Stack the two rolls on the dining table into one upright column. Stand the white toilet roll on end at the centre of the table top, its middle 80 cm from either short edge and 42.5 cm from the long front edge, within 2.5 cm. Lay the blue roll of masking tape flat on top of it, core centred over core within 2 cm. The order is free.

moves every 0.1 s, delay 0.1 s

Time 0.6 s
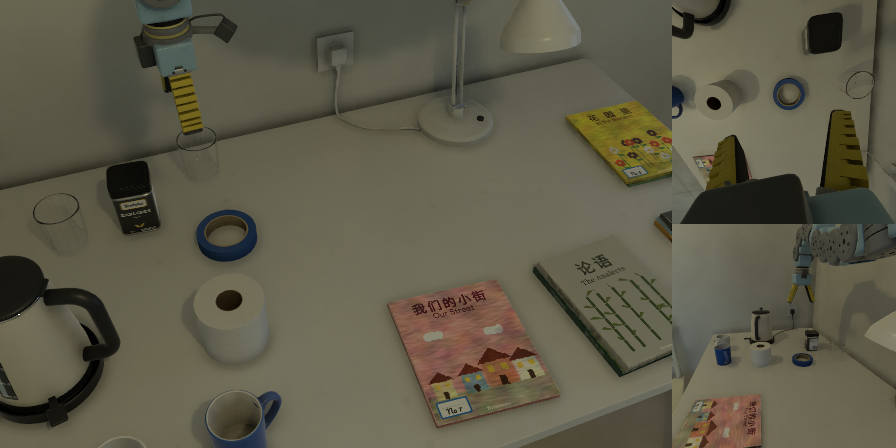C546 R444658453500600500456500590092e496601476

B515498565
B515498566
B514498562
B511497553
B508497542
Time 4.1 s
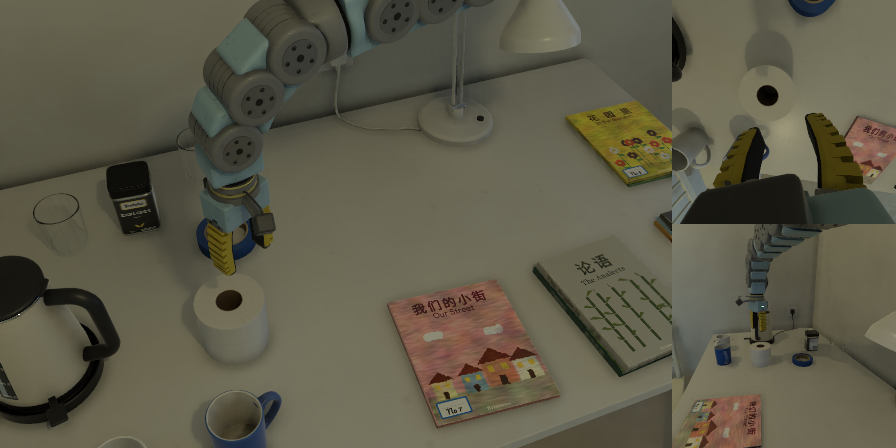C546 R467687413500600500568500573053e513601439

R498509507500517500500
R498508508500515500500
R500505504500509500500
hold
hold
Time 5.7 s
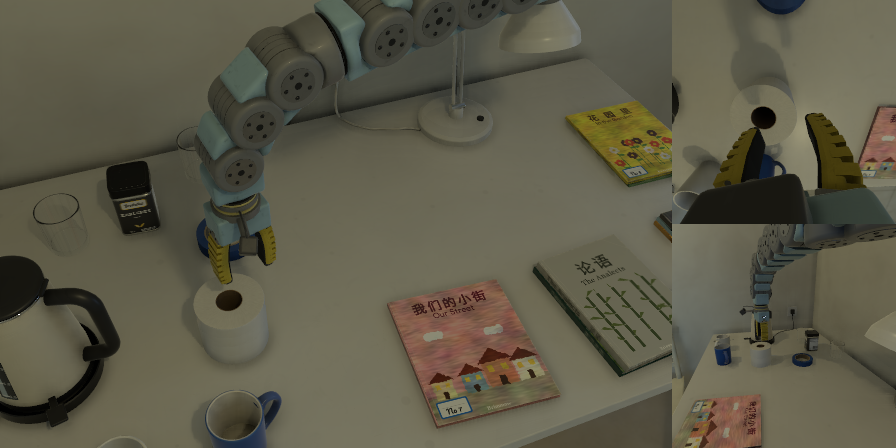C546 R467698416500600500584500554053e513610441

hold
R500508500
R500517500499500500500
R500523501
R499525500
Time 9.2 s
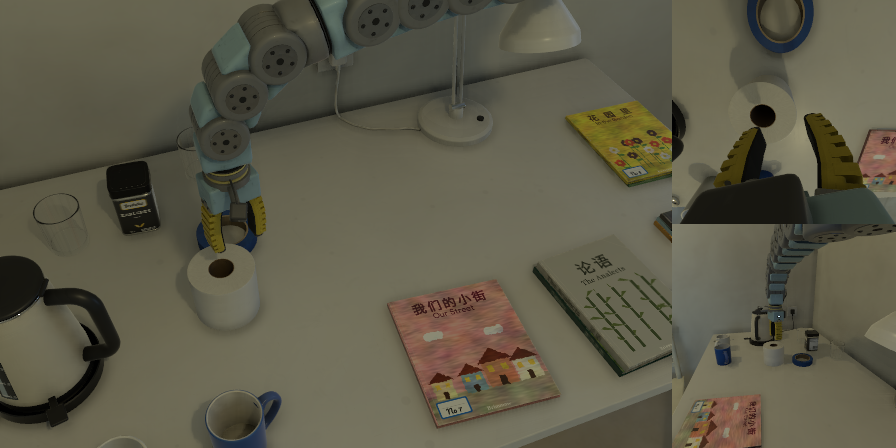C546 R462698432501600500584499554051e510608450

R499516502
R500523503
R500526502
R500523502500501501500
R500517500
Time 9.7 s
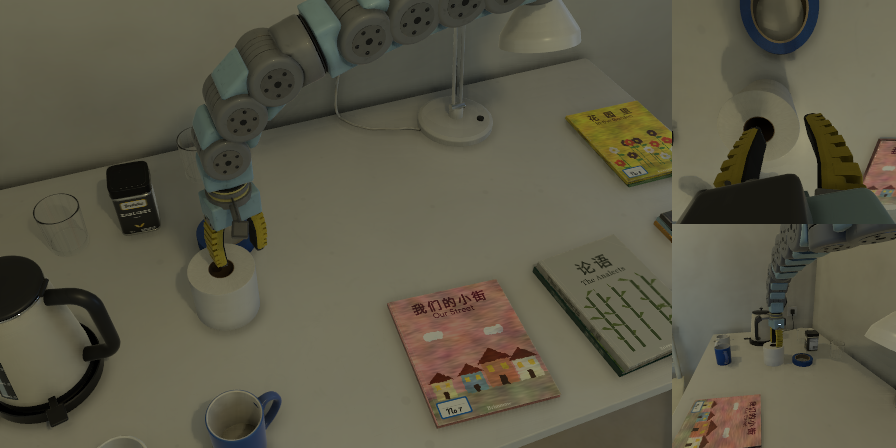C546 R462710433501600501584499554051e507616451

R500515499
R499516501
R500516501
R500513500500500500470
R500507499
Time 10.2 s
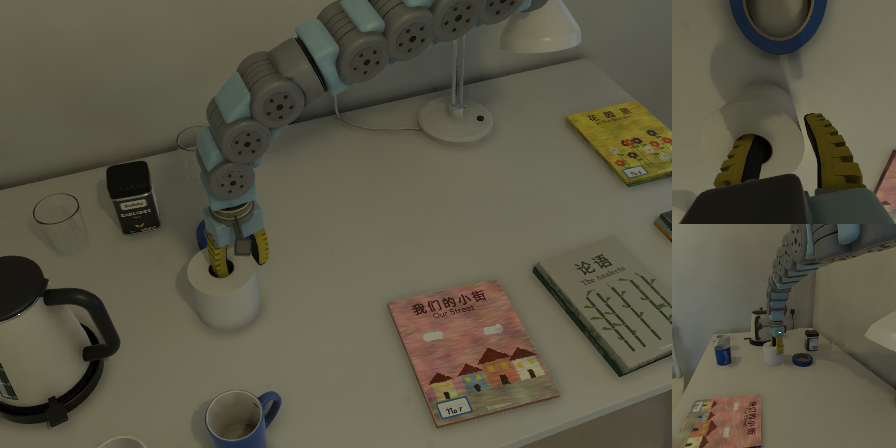C546 R461718433500600501584499554051e506622451

R500503500
hold
R500502500
hold
R500501500
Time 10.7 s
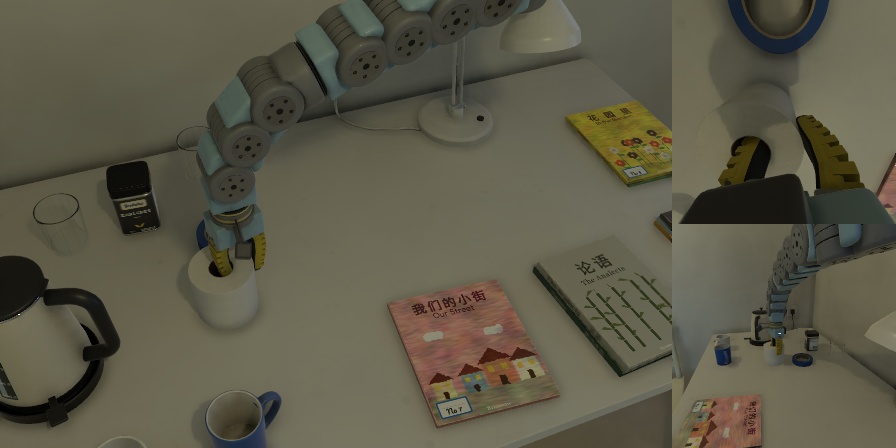C546 R461719433500600501584499554031e506624452

R500496500
R500490500500500500492
R500483499500500500504
R500480499
R501483500500500500504
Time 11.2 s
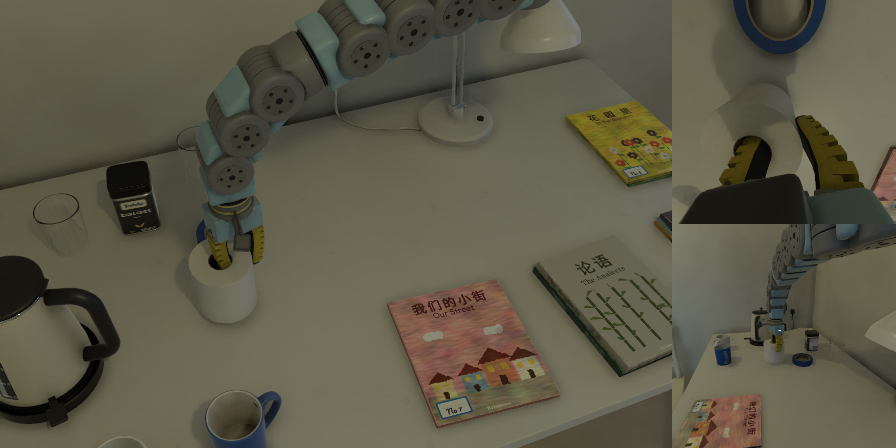C546 R461712433500600500584500554029e507618451

R501488501
R501493500
hold
hold
hold
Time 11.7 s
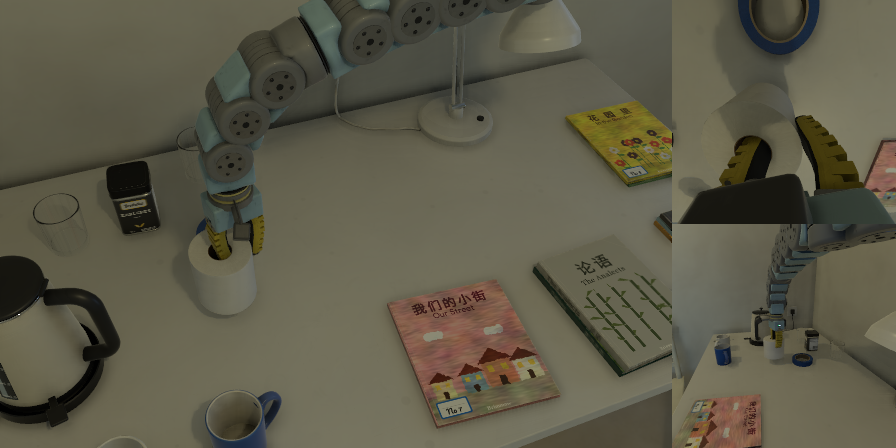C546 R462709433500600500584500554029e508615451

hold
hold
B497501500
B489504500
B477509500
B465514499
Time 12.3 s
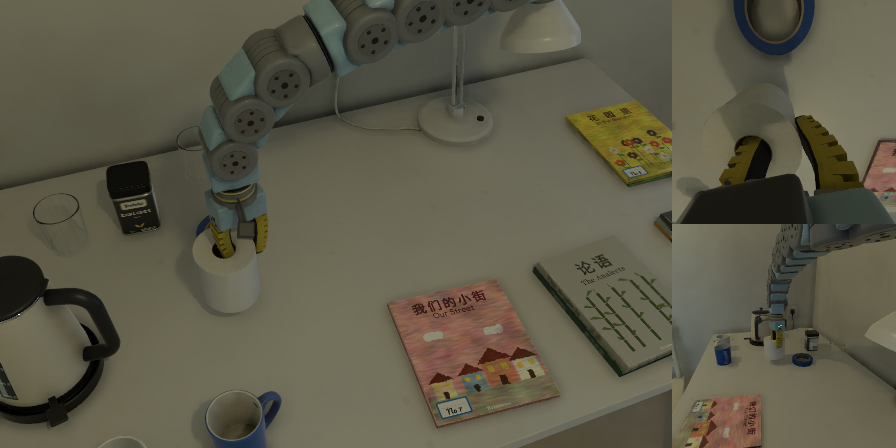C546 R464709434500600500584500554028e510615451

B455518499
B449521500
B445522500
B444522499
B446522499
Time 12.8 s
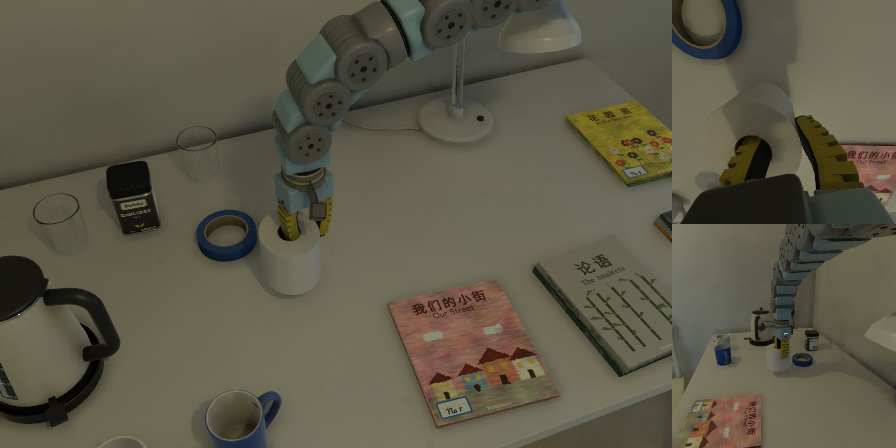C546 R492709445500600500585500553028e535615461

B450520499
B457517499
B466514500
B476509500
B488504500
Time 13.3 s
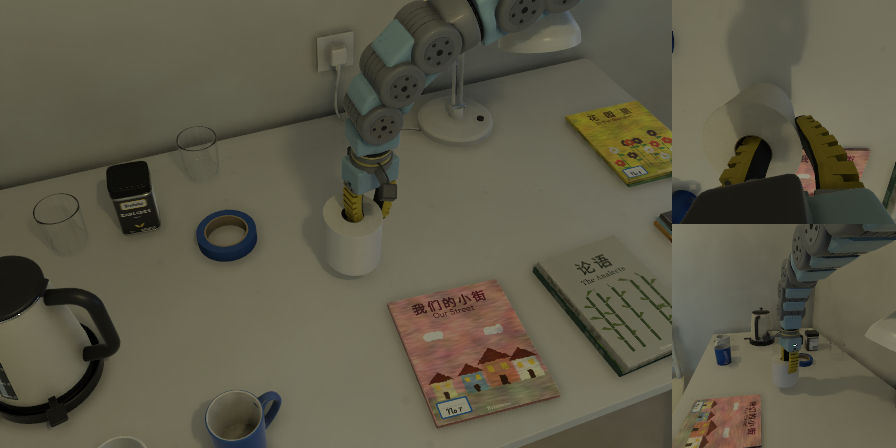C546 R516709455500600500585500553028e561615472

hold
hold
hold
hold
hold
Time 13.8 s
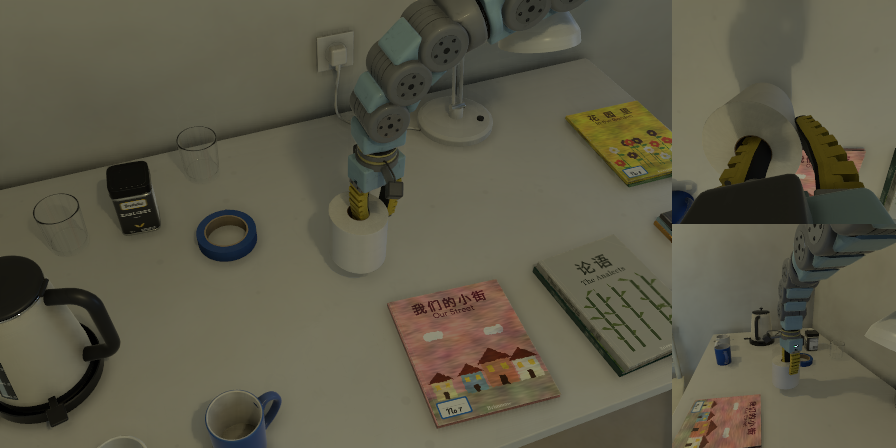C546 R517709455500600500585500553028e564615473

R500500501
R501501506
R502503510
R503510512
R502516512
R500516508
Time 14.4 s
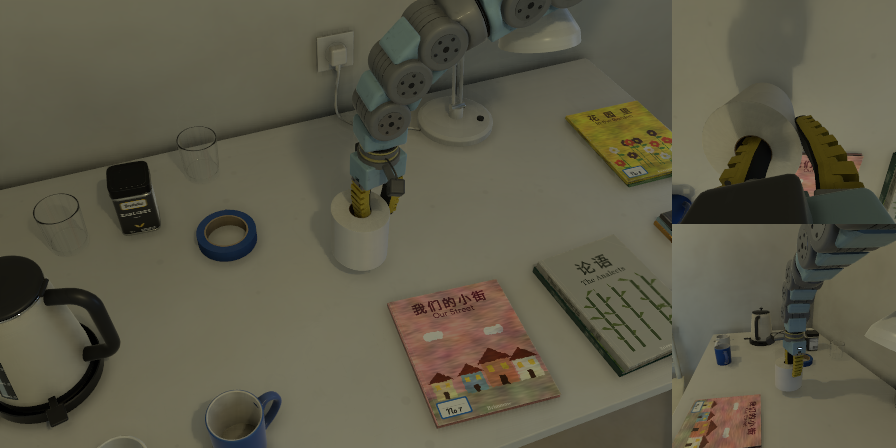C546 R519711459500600500585500553028e564615475

R499513502
R500510499
R501508499
R500505500
hold
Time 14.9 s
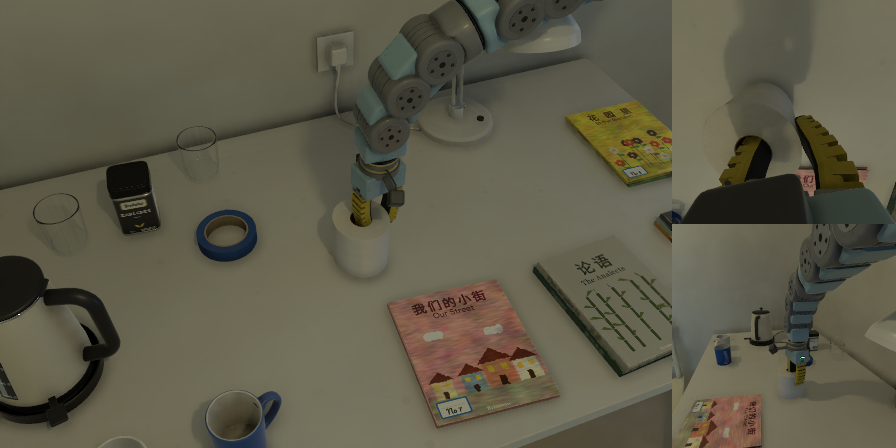C546 R519719461500600500585500553028e563620476

hold
R500502501500499500527
hold
hold
R500499500
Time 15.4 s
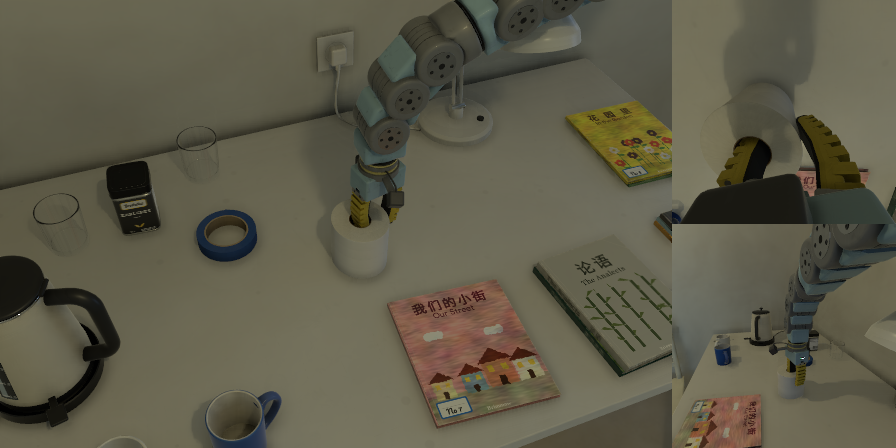C546 R519719461500600500584500554049e563621476

R500493500
R501487500
R501479500
R500473499
R500476500
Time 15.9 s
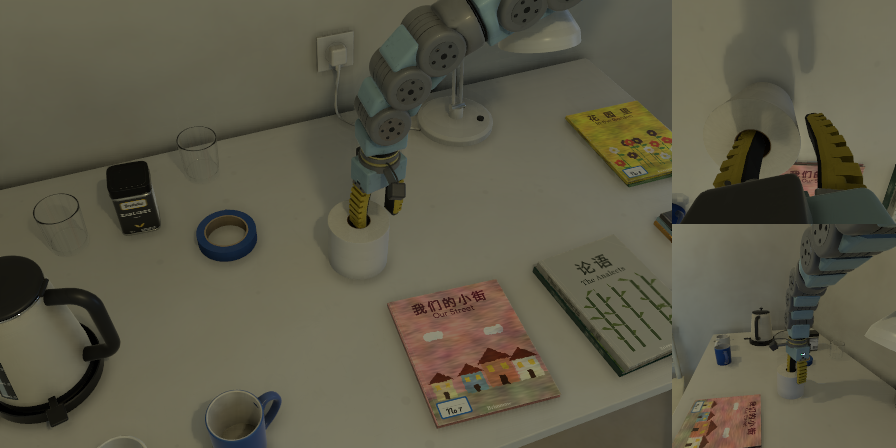C546 R519714461499600500584501554053e564615476

R500482501
R500490500
hold
hold
R500499500
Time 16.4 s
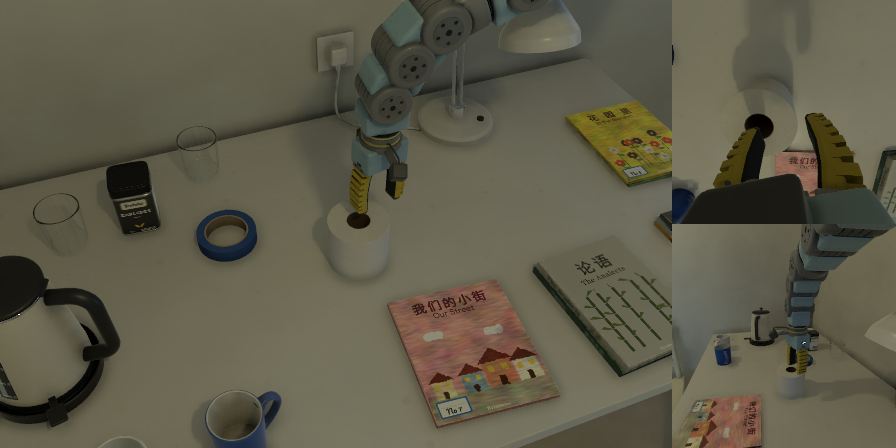C546 R519705461500600500584500554053e565610476

R500494500e500495500
R500487500e500488500
R500481499e499482500
R500480500e500481500
R500483500e499483500
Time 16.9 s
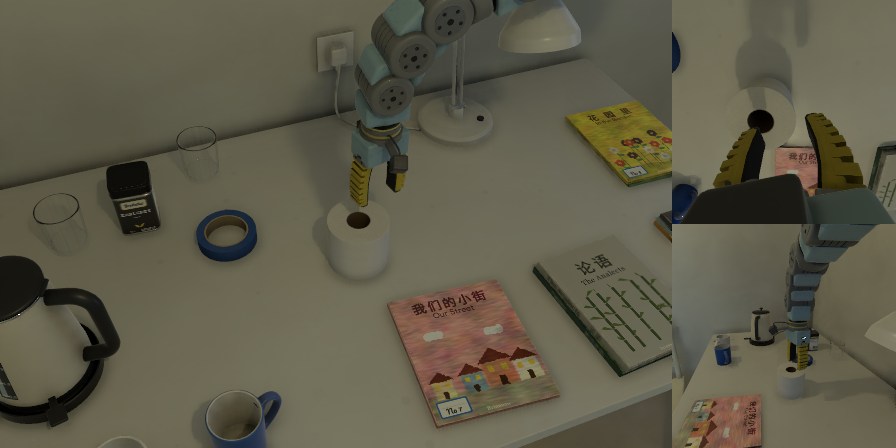C546 R519699461500600500584500554053e565602476

R500491500
hold
hold
hold
hold
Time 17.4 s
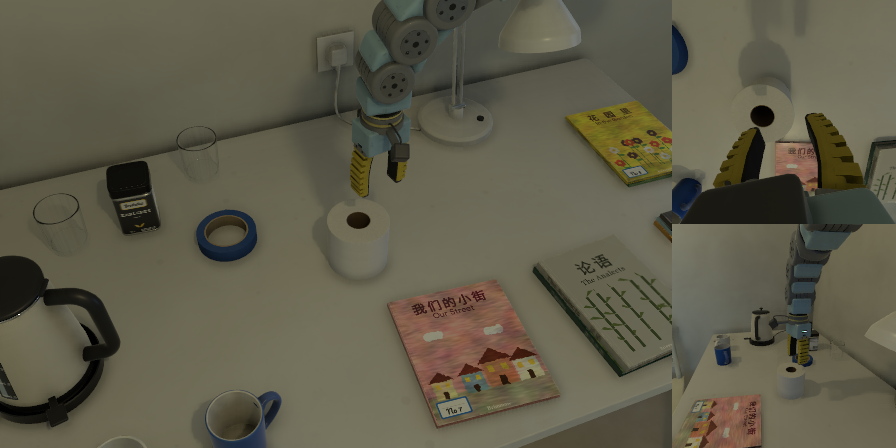C546 R519695461500600500584500554053e565600476

B501500500
B505498500
B515494500
B528489500
R498498498 B539485500
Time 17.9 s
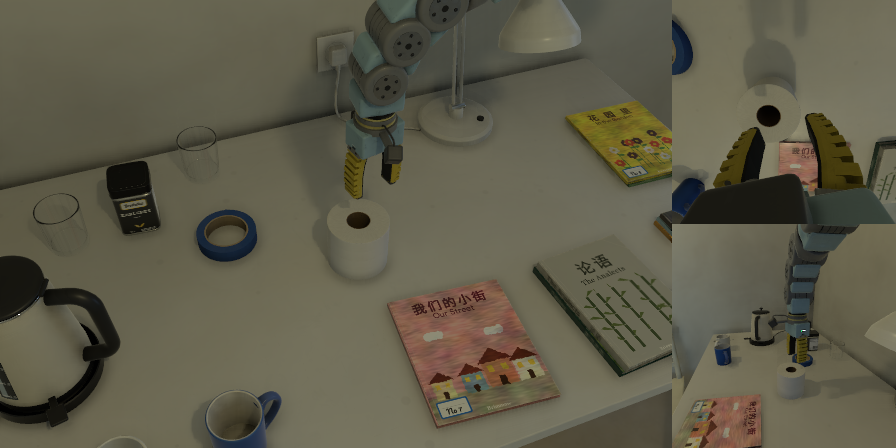C546 R513696459500600500584500554053e559600473

B547481500
B553479501
B555479501
B553478500
B548480500
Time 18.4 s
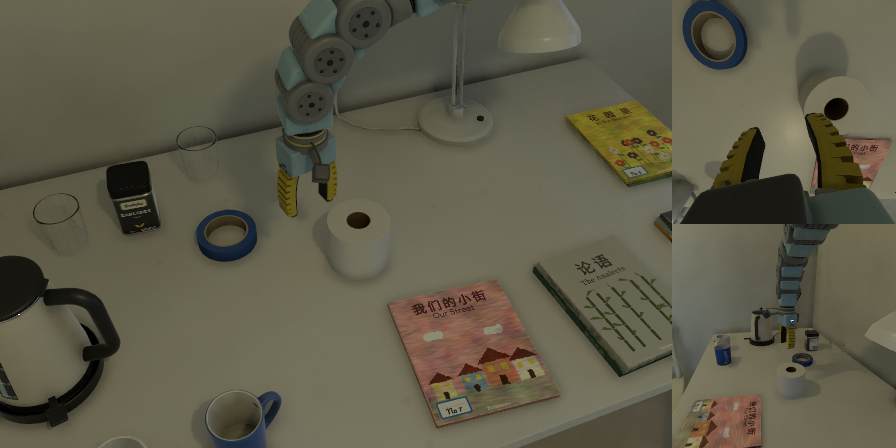C546 R487695448500600500584500554053e536600464

B540484500
B530488500
B518493500
hold
hold
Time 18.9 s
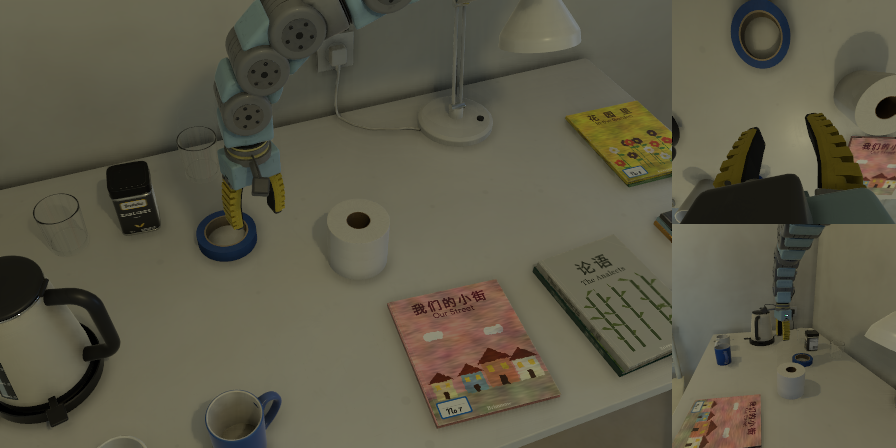C546 R469695442500600500584500554053e515600456

hold
hold
hold
R498501507500501500500
R495503515500503500500e490495510
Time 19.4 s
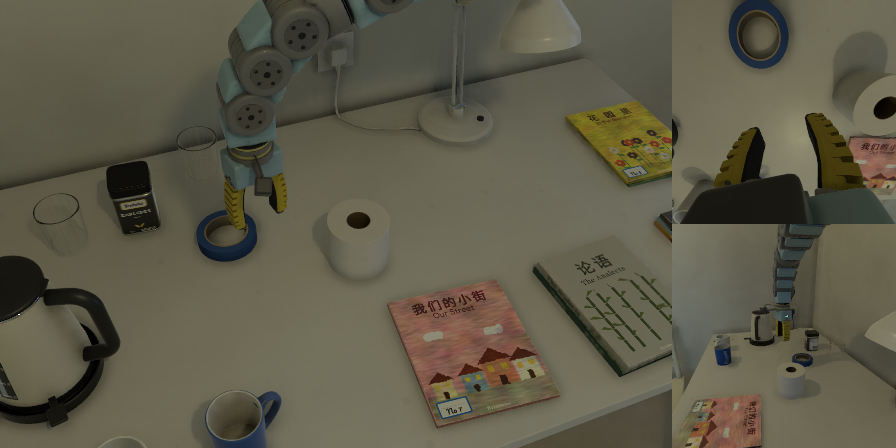C546 R469695443500600500584500554053e516600457

R492505524500505500500e485493515
R489507531500506500500e485498520
R487511538500507500500e479498526
R487516542500508500500e478501529
R487516535499508500500e484509525
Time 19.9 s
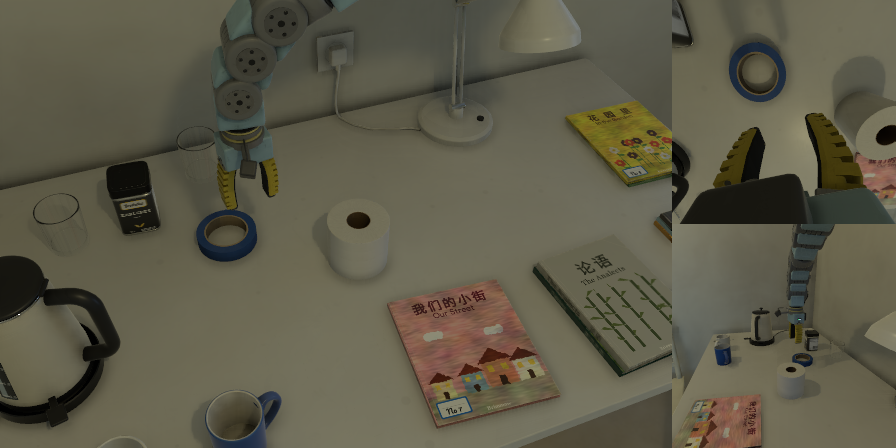C546 R463701461500600500590500543053e506599469

R490517529499507500500e489516520
R493516521500505500500e493514513
R496513513500503500500e496510508
R499506505e499505504
R500501501e500499501
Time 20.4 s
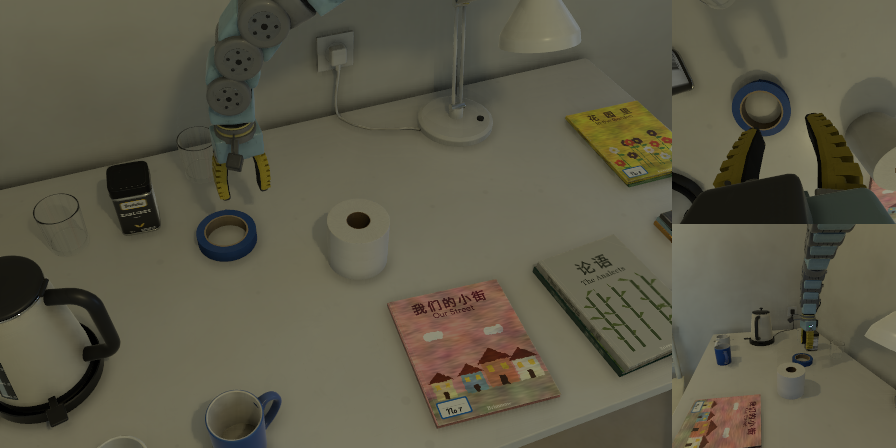C546 R460708471501600500594499535053e502605475

hold
hold
R499507500500501500496
R499516500500501501489
R500526501
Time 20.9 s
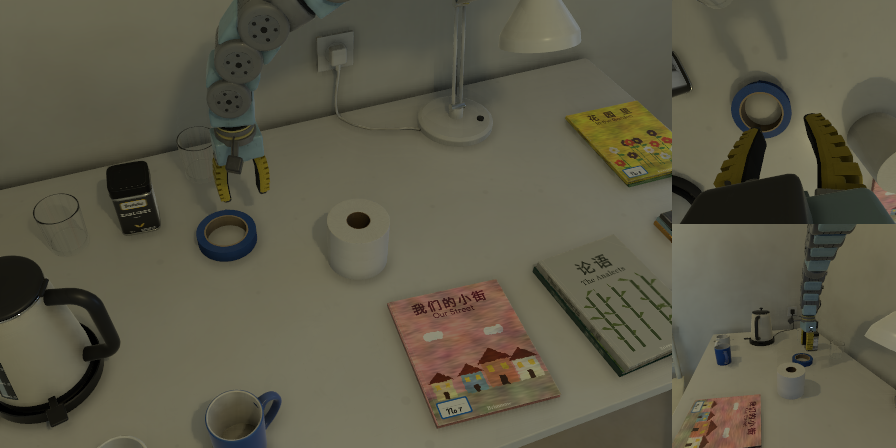C546 R459712471500600500594500534043e501608476

R500533501500500500494
R500536502
R501534501500500501500
R501527500
R501521500
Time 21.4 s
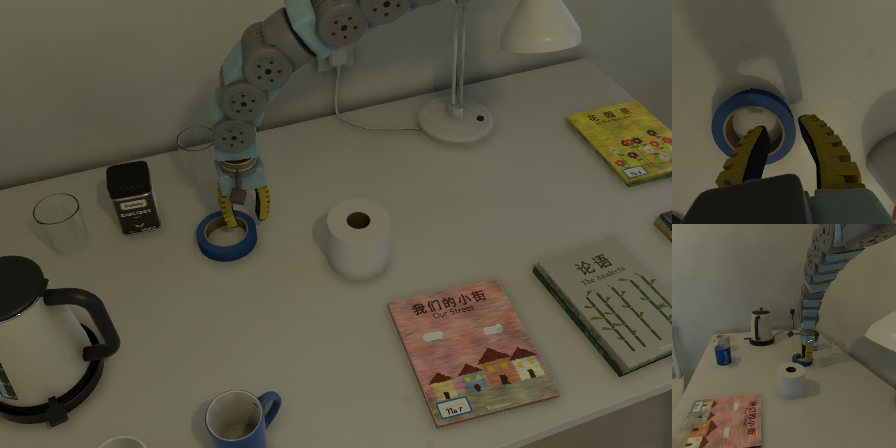C546 R459728471501600501594499534038e501623477

R499515500
R500513501499500501462
R501509501
hold
R500500498
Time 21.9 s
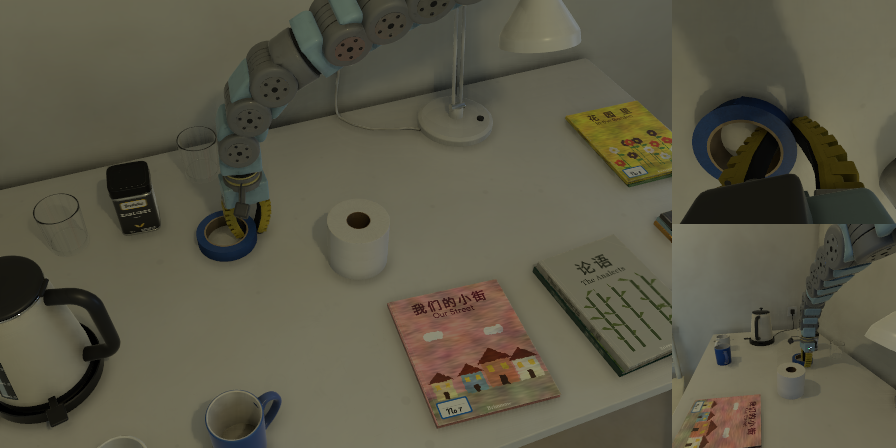C546 R460735471500600500594500534015e503633479

hold
hold
R501500500
R501495500
R500487501
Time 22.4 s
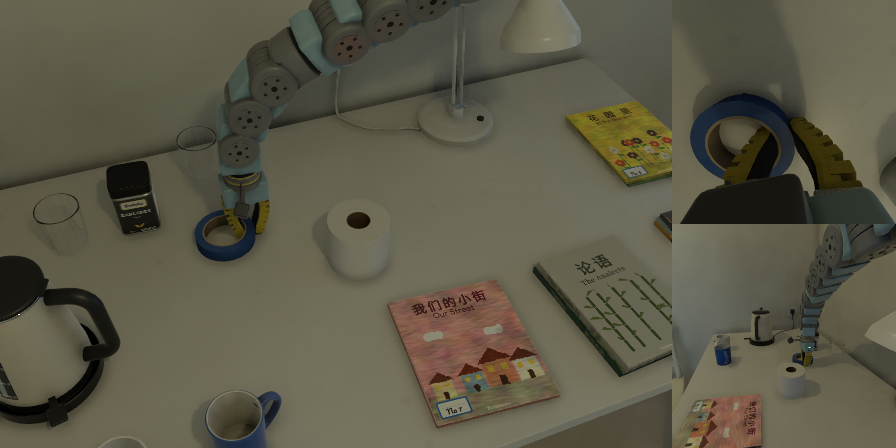C546 R460735471499600500594501534012e502632479

R499477500
R498470500
R499464500501500499500
R500461500
R500462500
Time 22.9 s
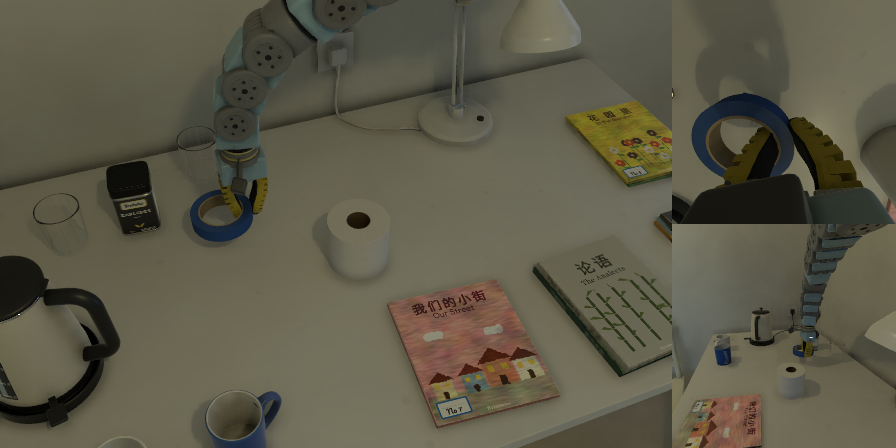C546 R459719471499600499594502534012e501616476

R499466500
R499475501
R499483501
R499491502
hold
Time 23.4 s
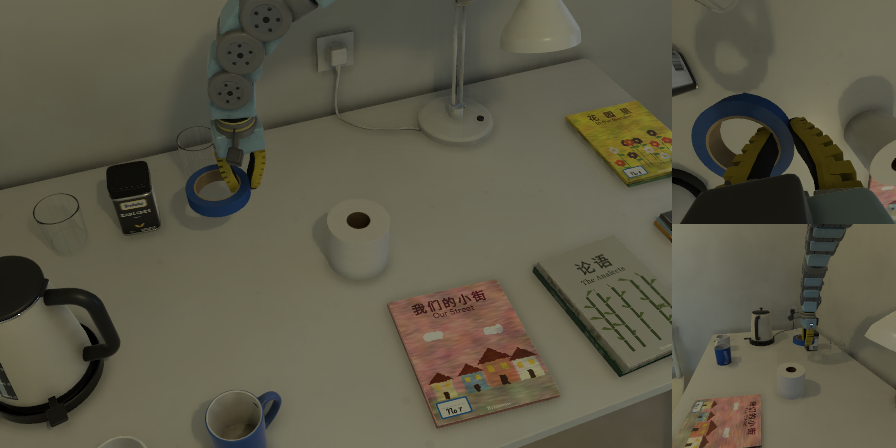C546 R460705471500600500594500534012e502602476

hold
R499500500
hold
B496502500
B487505500
